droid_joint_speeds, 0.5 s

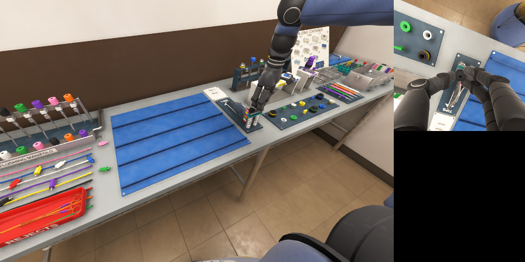R joints 138 60 -133 116 -80 19 20, 642 -455 121, 1 0 -100, -48 88 0, 12, tips 0 -19 176, 15 18 178, -15 14 178. Torso joints 602. Base. Head -14 44. Camera 134 -27 537, 69 -17 -70, -24 -97 0

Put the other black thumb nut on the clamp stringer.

[-0.04, 0.03, 0.06, 0.01, -0.04, -0.02, 1.78, 1.00, 0.000, 0.000, 0.000, 0.000, 0.000, 0.000, 0.000, 0.000, 0.000, 0.001, 0.000, 0.000, 0.000, 0.00, 0.00]
